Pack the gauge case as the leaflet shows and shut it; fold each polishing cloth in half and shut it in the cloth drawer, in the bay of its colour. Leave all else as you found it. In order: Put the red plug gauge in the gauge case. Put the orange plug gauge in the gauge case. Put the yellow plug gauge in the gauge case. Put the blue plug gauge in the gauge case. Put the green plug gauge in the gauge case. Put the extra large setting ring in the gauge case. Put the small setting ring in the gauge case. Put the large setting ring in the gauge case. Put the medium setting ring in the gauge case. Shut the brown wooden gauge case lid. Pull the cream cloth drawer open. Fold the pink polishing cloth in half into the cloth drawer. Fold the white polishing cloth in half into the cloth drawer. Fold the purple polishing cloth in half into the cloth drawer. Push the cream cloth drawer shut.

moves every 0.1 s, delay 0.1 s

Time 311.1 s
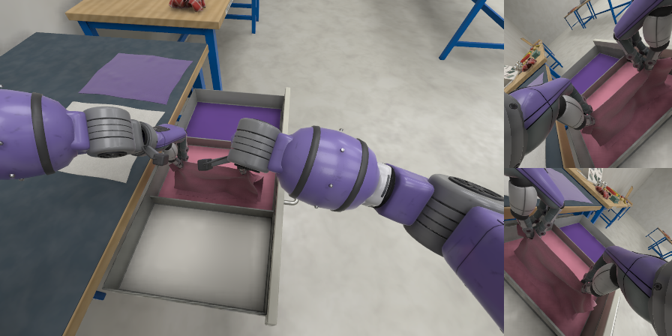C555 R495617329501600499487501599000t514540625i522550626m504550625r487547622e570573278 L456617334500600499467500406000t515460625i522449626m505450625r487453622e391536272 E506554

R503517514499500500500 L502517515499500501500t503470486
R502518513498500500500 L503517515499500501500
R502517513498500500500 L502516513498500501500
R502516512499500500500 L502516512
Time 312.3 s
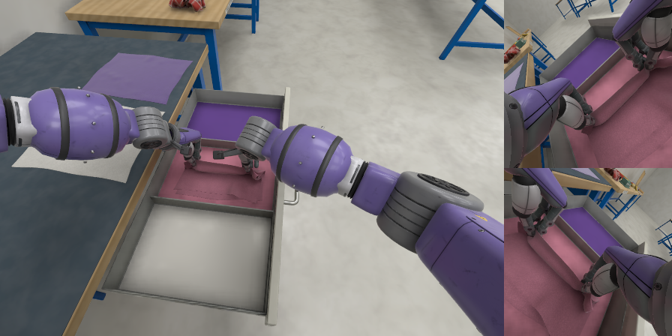C555 R497636344502599490487510599000t514540625i522550626m504550625r487547622e561574280 L458636349497600491467490406000t515460625i522449626m505450625r487453622e406542287 E506554

R501508509498500500500 L501508508498500501500
R501507508498500500500 L501507507498500501500
R501505507498500500500 L501506507498500501500
R501503504 L500504504
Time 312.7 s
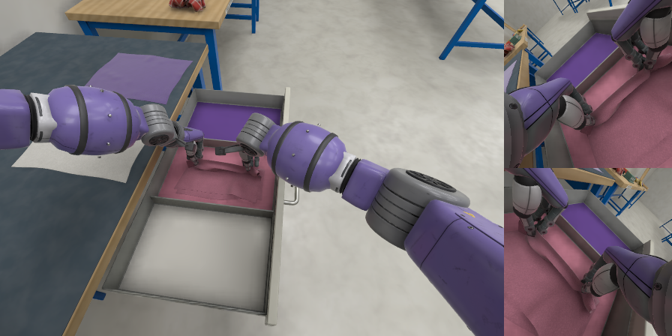C555 R497639347502599486487514598000t514540625i522550626m504550625r487547622e557573281 L459639352495599487467487407000t515460625i522449626m505450625r487453622e411544290 E506554

hold
hold
hold
hold
hold
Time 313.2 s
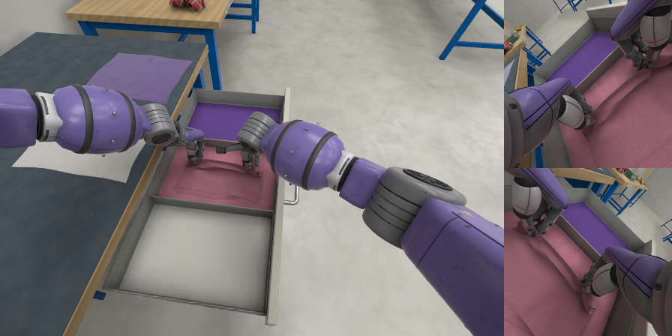C555 R498639348502599486487514598000t515540625i522550626m504550625r487547622e555573281 L459640353495599487467486407000t515460625i522449626m505450625r487453622e413544291 E506554

R501500501502500500500t504530486i497481491r500501500 L500500501502500499500t503471487m500508496
R501500502504500500500t503517492i498492496m501500498r500508501 L500499502504500498500t502483492i498509496m499499498r499492501
R501500503505500500500t501495498i499512501m500515500r499520502 L500499503505500498500t500505499i500488501m499485501r499481501
R500500503505500500500t501480500i500522501m500519500r500526501 L501499503505500498500t500519500i500478501m500479501r500475500
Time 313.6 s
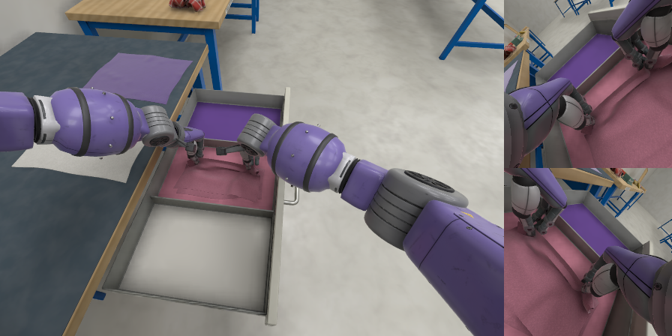C555 R498639349501599490487511599000t514540625i521552626m504552625r487552622e556574281 L459639354497599490467490406000t515460624i521448626m504449625r487449623e412545290 E506554

R500499504505500500500t501476500i500522499m500517500r501516499 L501499503505500498500t500523500i500478499m501483500r500480500
R500499504505500501500t500482500m500512500r501508498 L500499504505500498500m501488499r501489499
R501499504505500501500t500494500i500505499r500504499 L500500504504500499500t500507500i500495499
R501500503504500500500r500503500 L501500503503500499500t500501500
